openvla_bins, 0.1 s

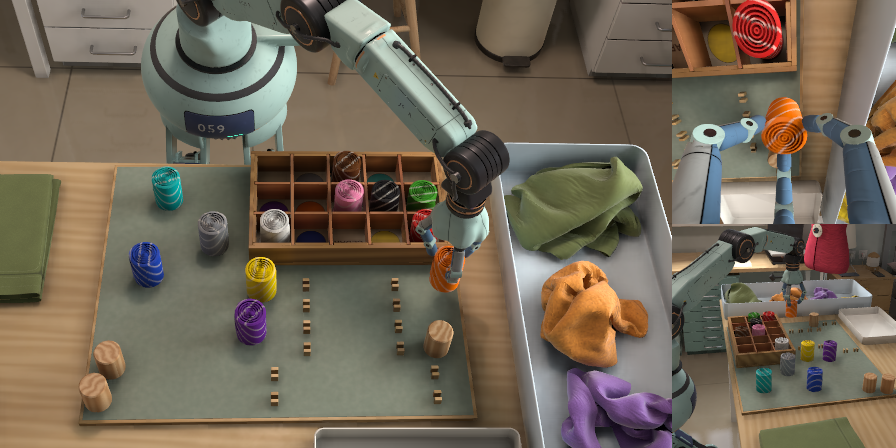R 193 57 1518, -5 59 81, 86 44 -27, 47, tips 0 -31 146, 27 16 146, -27 16 146. Base. Camera 2206, 5 -59 -81

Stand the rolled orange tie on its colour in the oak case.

117 114 124 128 126 125 57 128 128 128 128 128 128 128 128 128 128 128 128
